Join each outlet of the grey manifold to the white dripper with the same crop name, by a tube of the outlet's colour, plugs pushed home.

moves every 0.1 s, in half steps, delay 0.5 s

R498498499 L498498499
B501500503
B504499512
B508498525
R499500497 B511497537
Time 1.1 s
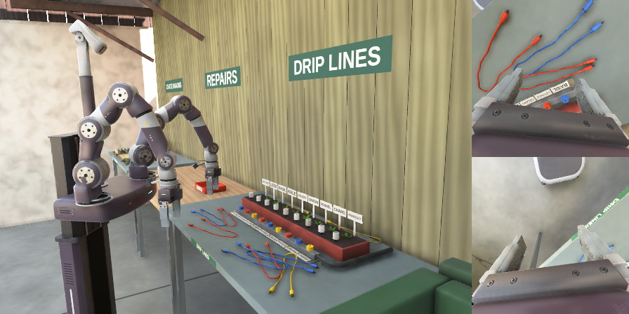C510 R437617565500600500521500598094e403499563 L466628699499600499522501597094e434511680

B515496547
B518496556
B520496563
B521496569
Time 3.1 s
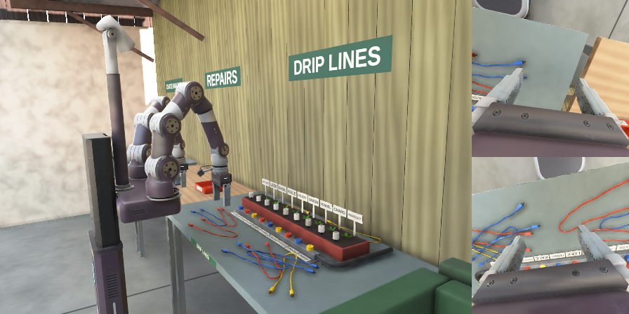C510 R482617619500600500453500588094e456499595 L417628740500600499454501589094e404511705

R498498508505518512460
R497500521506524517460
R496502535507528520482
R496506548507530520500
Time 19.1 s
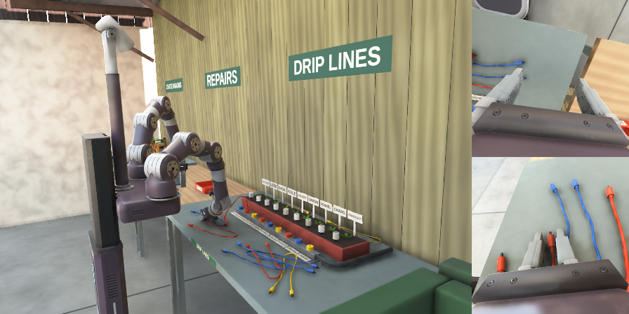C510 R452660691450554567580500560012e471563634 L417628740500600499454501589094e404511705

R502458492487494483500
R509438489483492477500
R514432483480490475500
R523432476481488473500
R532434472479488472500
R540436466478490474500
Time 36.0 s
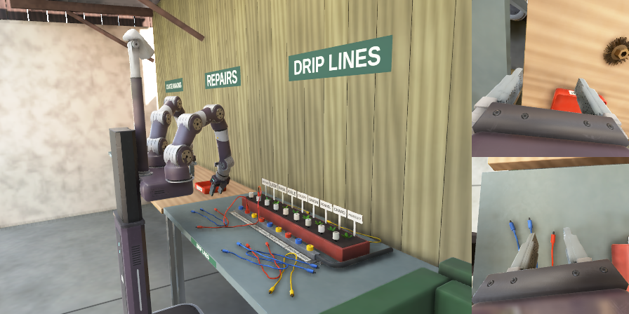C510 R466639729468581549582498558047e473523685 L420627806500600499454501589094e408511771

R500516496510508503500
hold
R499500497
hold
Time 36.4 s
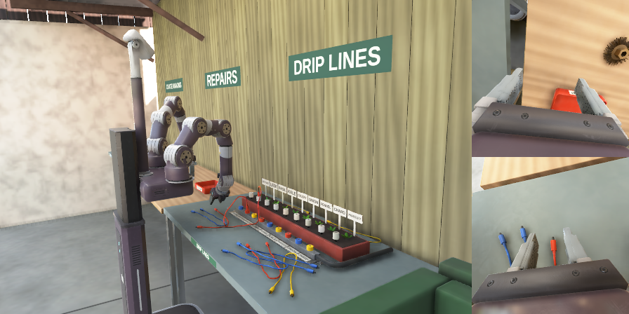C510 R466651730468566568590500543047e480542686 L420628806500600499454501589094e408511771

R501500498500500500478
R501504498
R499512497
R499518497
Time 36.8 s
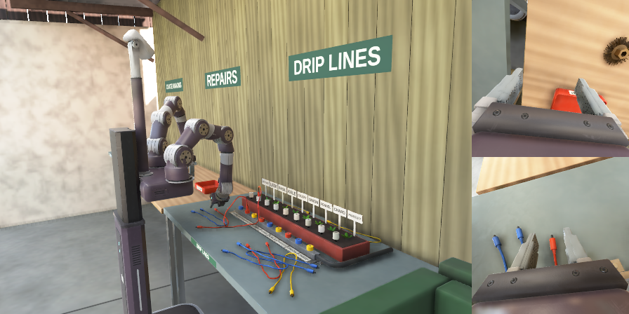C510 R466655730470562573592500538047e483550686 L420628806500600499454501589094e408511771

R499520497500498500500
R502518497
R500514496
R499506497
R499504497500500500500
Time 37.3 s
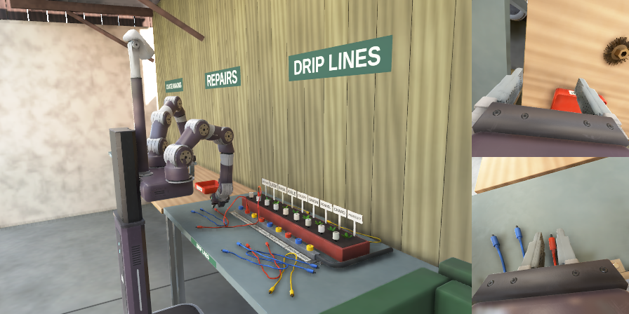C510 R466656730470562573592500538025e483552686 L420628806500600499454501589094e408511771

R499504497500500500475
hold
hold
hold
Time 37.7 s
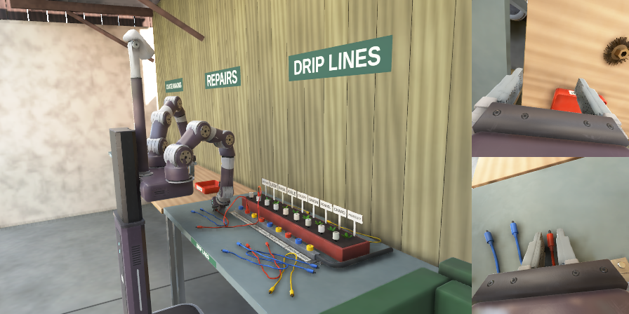C510 R466660730469561573592500539025e484556686 L420628806500600499454501589094e408511771

hold
hold
R497478498499494490500
R494452494500488479500
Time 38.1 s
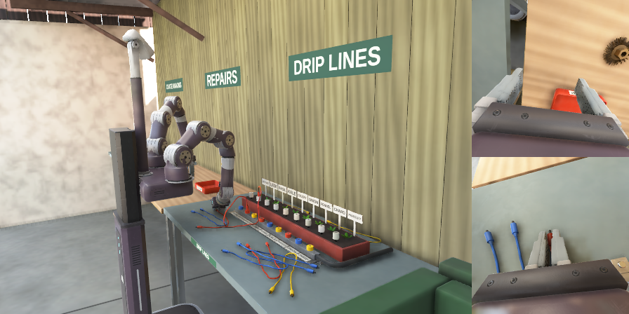C510 R466660730469561573592500539011e484556686 L420628806500600499454501589094e408511771

R490432490502484473500
R486422485501482470500
R484424484497480468500
R485430482497480468500
R490436481495480469500
R497442482493480468500
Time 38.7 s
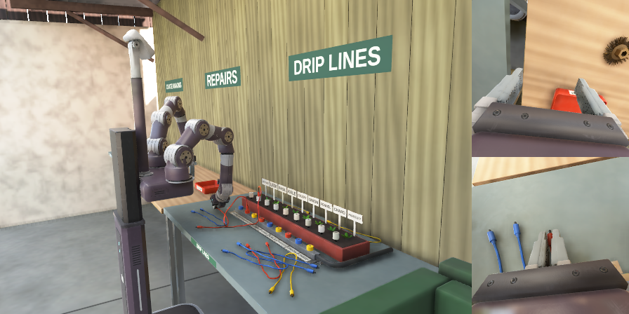C510 R466655730471563572590493543011e482550685 L421628807499600499454501589094e408511771

R501448482491480467500
R507452483490482469500
R517458487487484470500
R527464490486484469500
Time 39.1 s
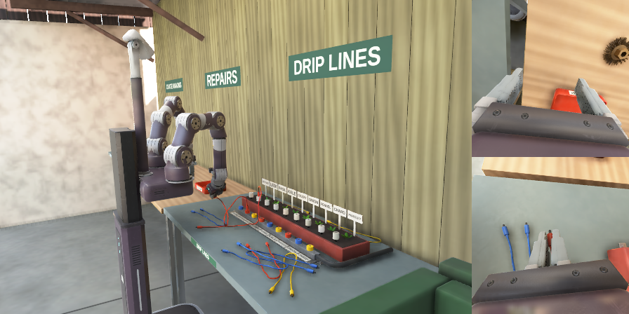C510 R463639726477570567579473555011e472530681 L420628806500600499454501589094e408511771

R538472494481486468500
R547476499481490468500
R555482504478492469500
R563488506477494471500
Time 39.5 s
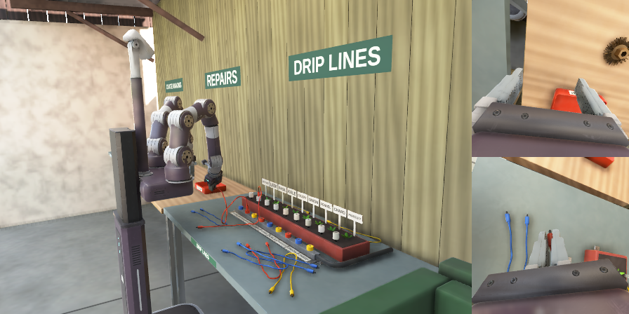C510 R463627723486579560561460568011e462515674 L420628806500600499454501589094e408511771

R569494512476496470500
R574498515476498470500
R578502517475500472500
R579506520472502472500
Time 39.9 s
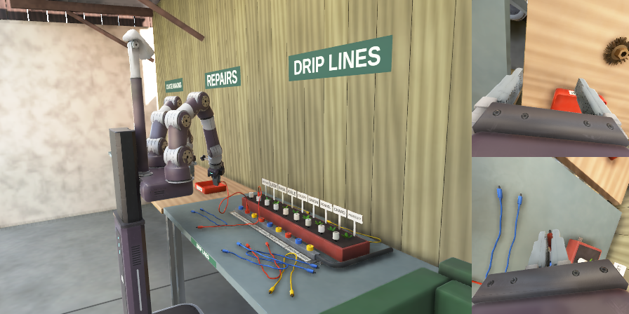C510 R471621722500587548544456579011e456507670 L420628806500600499454501589094e408511771

R576512520472502472500
R571516520471504474500
R565518519471506474500
R557522517473506475500
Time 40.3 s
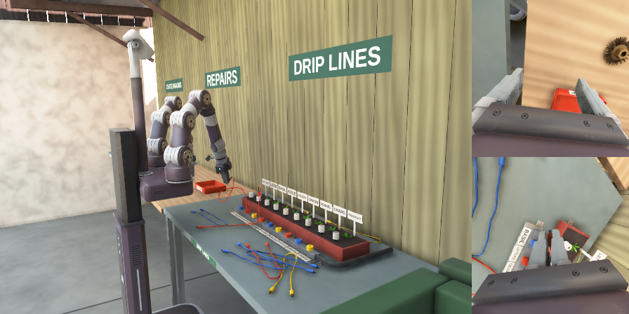C510 R486620724518593532531464588011e459506677 L420628806500600499454501589094e408511771

R549528514473508475500
R540530511472508477500
R527526506476506482500
R512522502483504486500
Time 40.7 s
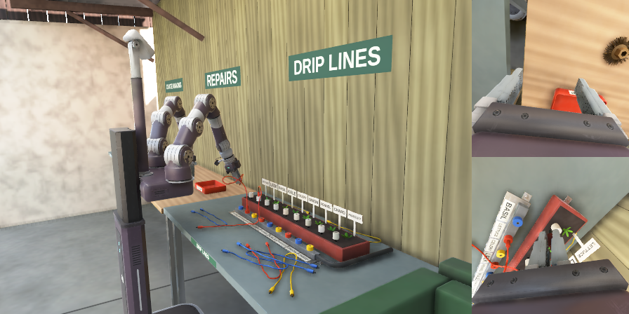C510 R503623729536592511527478594011e463512689 L421628807500600499454501589094e408511771

R504512498492502491500
hold
hold
hold
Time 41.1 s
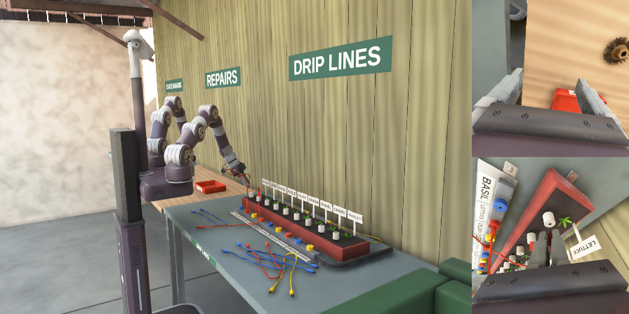C510 R514629733552585489530494595011e465526700 L420628806500600499454501589094e408511771

hold
hold
R500502496
R501506494498500499500
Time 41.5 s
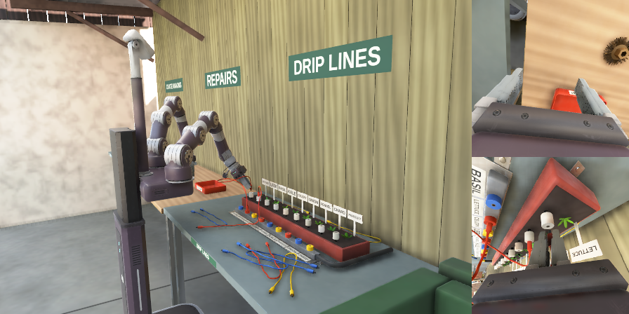C510 R516632733557580481531500595011e465532704 L420628806500600499454501589094e408511771

R500508493
R498508496
R499506497
R499506497
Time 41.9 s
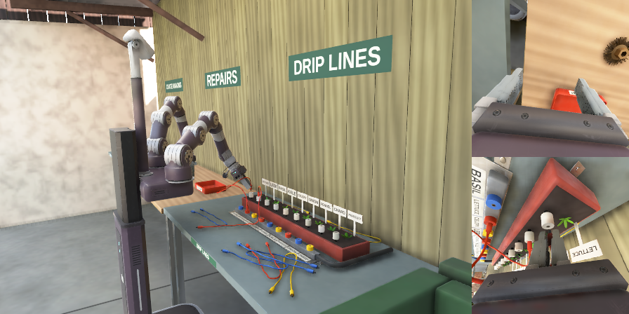C510 R516632733557580481531500595011e465532704 L420628806500600499454501589094e408511771

R499510497
R499512495501500503500
R499512495
hold
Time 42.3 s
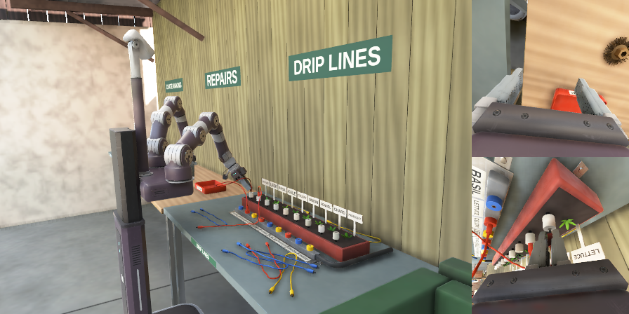C510 R516634733558579481531500595011e465534705 L420628806500600499454501589094e408511771

hold
R499516495
R498526492501500505500
R499530490
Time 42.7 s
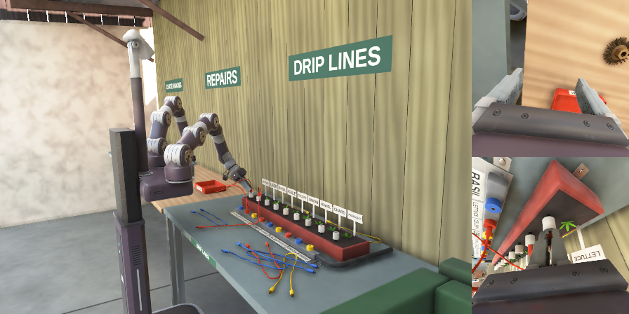C510 R516635733558579481531500595011e465535705 L420627806500600499454501589094e408511771

R499528490500500507500
R497528489
hold
hold
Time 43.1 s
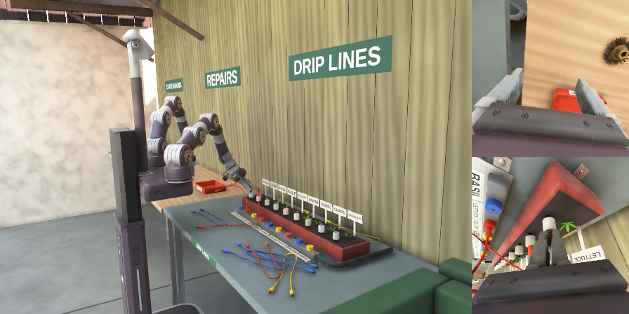C510 R516635733558579481532500595011e465535705 L420628806500600499454501589094e408511771

R500522488500502507500
hold
hold
R500512493499500502500
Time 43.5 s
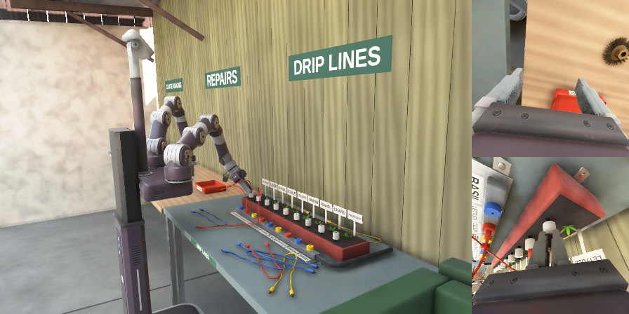C510 R516637733558580482531499595011e466536706 L420628806500600499454501589094e408511771

R500504496498500499500
R499498497498502499500
R499496497
R499498497
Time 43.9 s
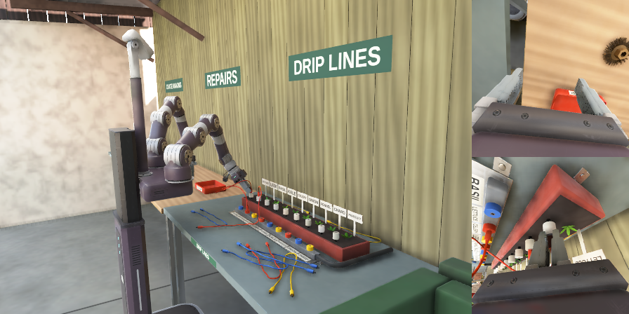C510 R516637733557580482531499595011e466536706 L420628806500600499454501589094e408511771

R500500496500500500521
hold
R499500497
hold
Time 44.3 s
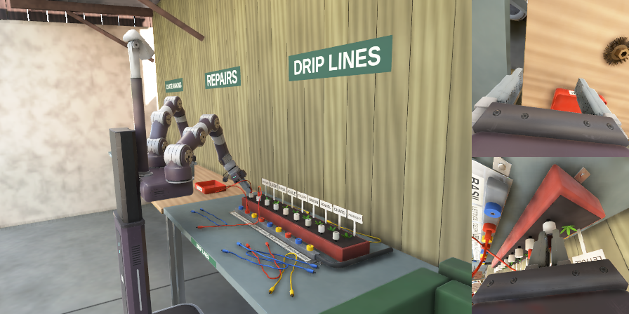C510 R516637733558579481532500595011e465536706 L421628806500600499454501589094e408511771

hold
hold
R499498497
R499496497501498498500
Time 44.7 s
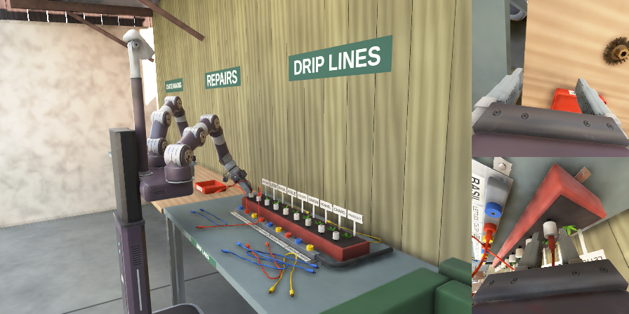C510 R516638732557580480532500595032e466536706 L420627806500600499454501589094e408511771

R496488500506492494500
R488480500511484488500
R485474498517478487500
R483472497522476490500
R480472495525474493500
R479472493524472498500
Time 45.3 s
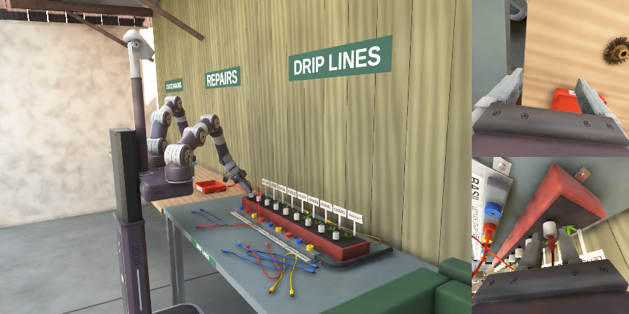C510 R516637733558579481531500595032e465536706 L420628806500600499454501589094e408511771

R476476486524474507500
R473480478522476515515
R469484470517478523500
R467490465510482531500
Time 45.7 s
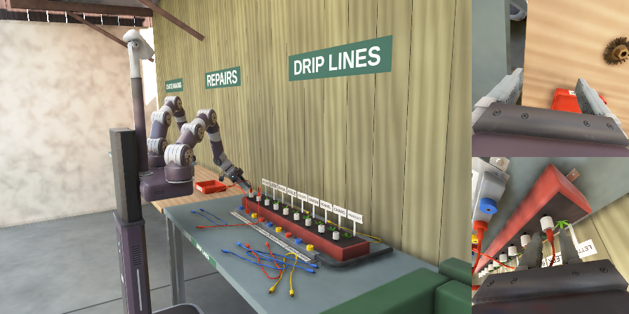C510 R513632733566575500516486598032e462528702 L420628806500600499454501589094e408511771

R466496460501486535500
R464502454492488534500
R462506450485488531500
R463508449480490528500
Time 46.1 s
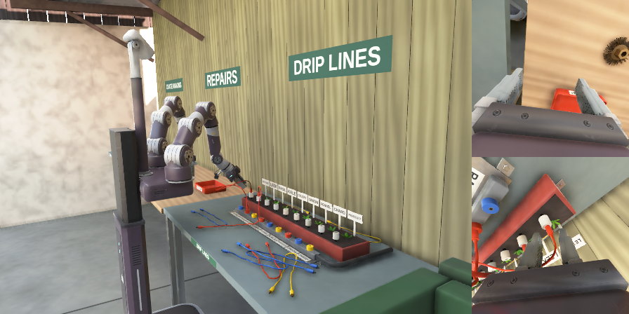C510 R508627730560575527497468595032e463519694 L420628806500600499454501589094e408511771

R467510453479490525500
R470510460479490520500
R472510461481492517500
R472512464483492513500
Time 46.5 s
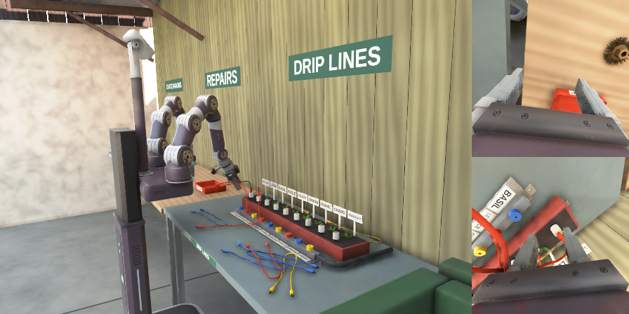C510 R500627722537587534495466594047e466511683 L420628806500600499454501589094e408511771

R474512465484492512500
R474512465482492511500
R468514459480492514500
R457520446477490519500
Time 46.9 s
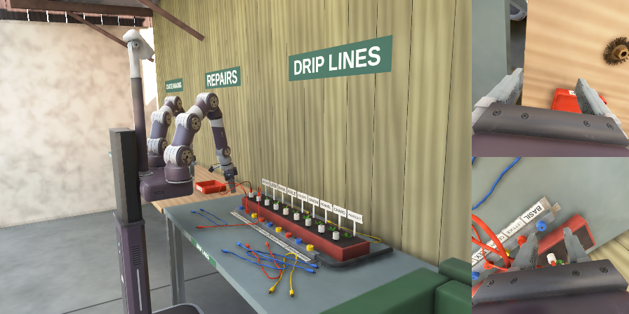C510 R492629712518596522492480598047e467509679 L420628806500600499454501589094e408511771

R451524437475488523500
R449524436474486525500
R446526437475488527500
R446528437479492529500
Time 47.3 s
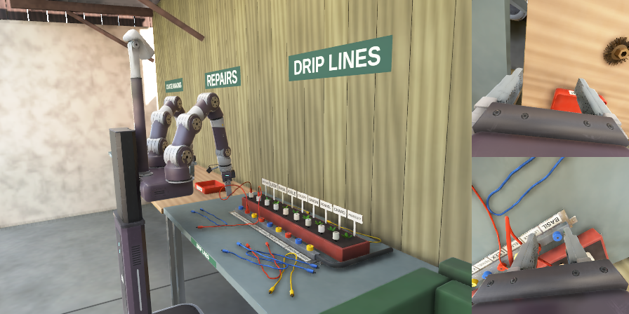C510 R486632704507599509488492599047e467509680 L420628806500600499454501589094e408511771

R446528437479496532500
R443526435483498534500
R442528437486502536500
R438528435487506539500
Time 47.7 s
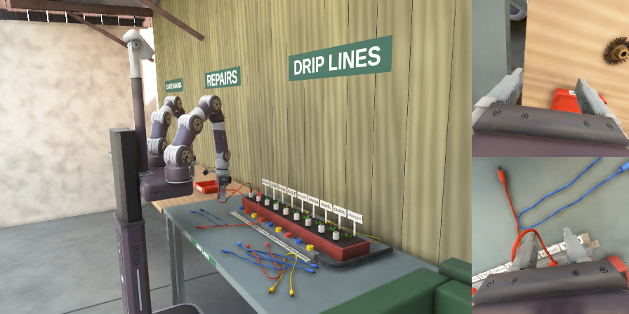C510 R476637691491599491478507597047e470513682 L420628806500600499454501589094e408511771

R431528428488508541500
R493498492501500498500
R496492495502498492500 B500500500
R474502476499502502500
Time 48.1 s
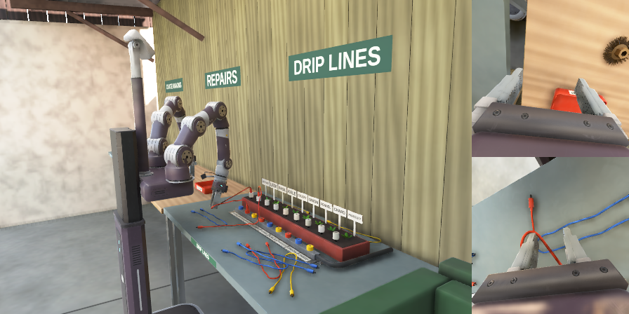C510 R466643680470593476471515595045e476521685 L421628807500600499454501589094e408511771

hold
hold
hold
R480504479495502504497
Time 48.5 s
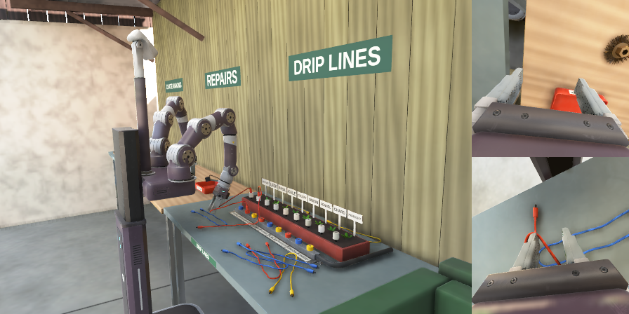C510 R466645679459588475470513594045e481525684 L422628808499600498454501589094e408510771

R481502480495502504500
R482502483
R486502485497502505503
R487502486
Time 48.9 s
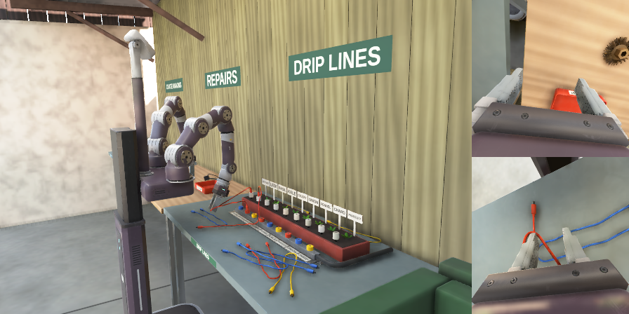C510 R466645679460589476469512594045e481525684 L421628807499600499454501589094e408511771

R487504486
R487502486496502502500
R488502489
R490502490
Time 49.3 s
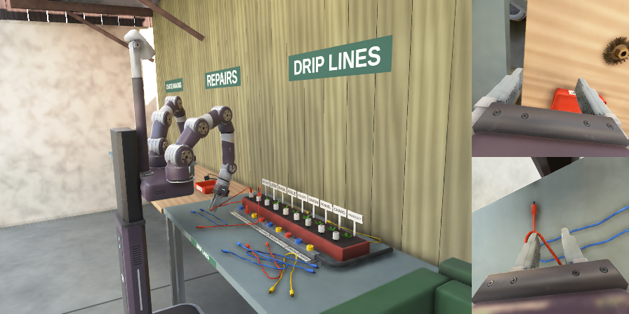C510 R465645679460588476469512594040e481526685 L420628807500600499454501589094e408511771

R493502489497502501506
R499498495500502496500
R506492501506502490500
R515484506507502483500
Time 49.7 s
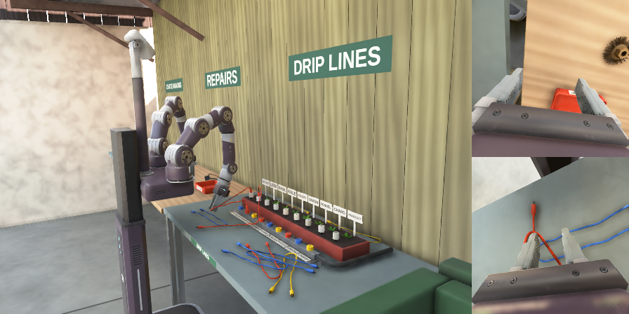C510 R466645679459588476470512594041e482526685 L421628807500600499454501589094e408511771

R522476510510500478500
R520466509510500478500
R514456508509502480500
R509458505507500483500
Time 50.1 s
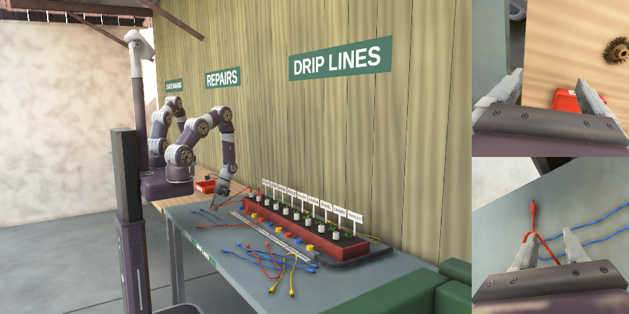C510 R467645680461589476470513595047e481525685 L421628807500600499454501589094e408511771

R506466501505500487500
R503482499
R501494498
hold
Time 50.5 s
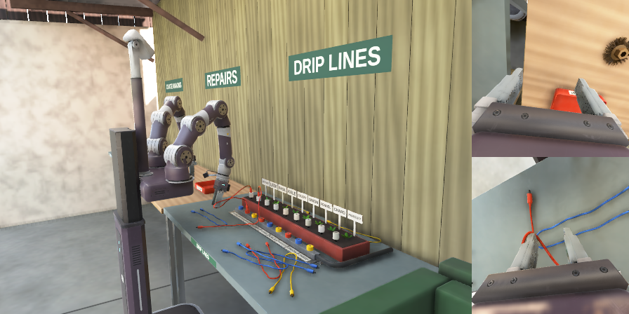C510 R470640682474595482472510595047e476517681 L420627806500600499454501589094e408511771

hold
R485496489501502510500
R473494482500506521500
R479500481498508529500
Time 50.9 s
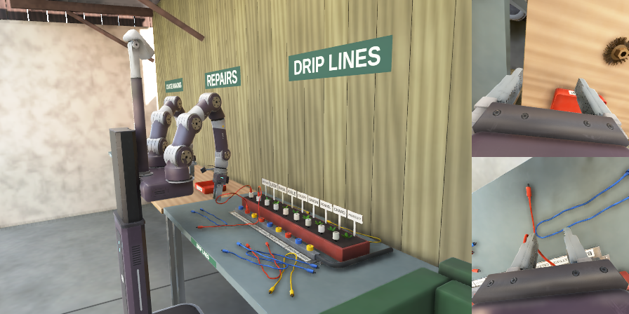C510 R472633683483598487473509596047e470509677 L420628807500600499454501589094e408511771

R486508480497508533500
R489518480497508533500
R486528476497508533500
R475534467497510533500
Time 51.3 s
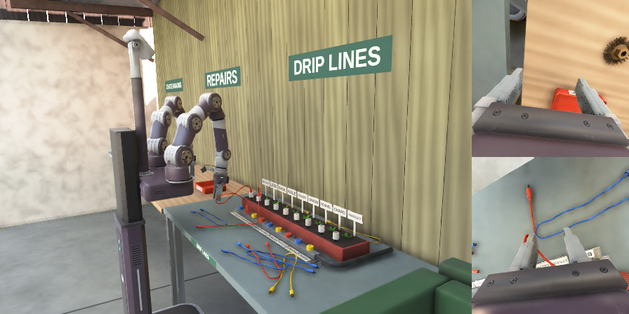C510 R471632682480597487473508596047e471509676 L420628807500600499454501589094e408511771

R466540460497510533500
R454544455497508533500
R444546452497508533500
R442548453497508533500
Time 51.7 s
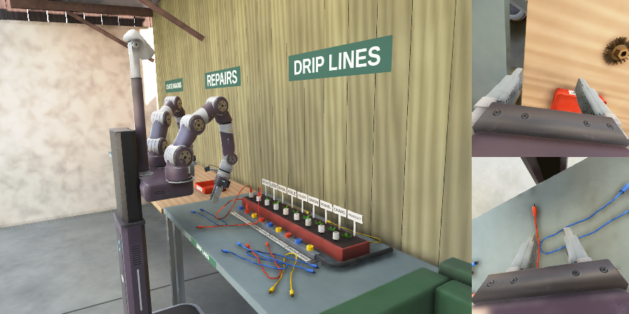C510 R467634678458590486478504597047e480515675 L420628807500600499454501589094e408511771

R446548458497508530500
R461538471497506526500
R480526486499504518500
R492514493499502509500
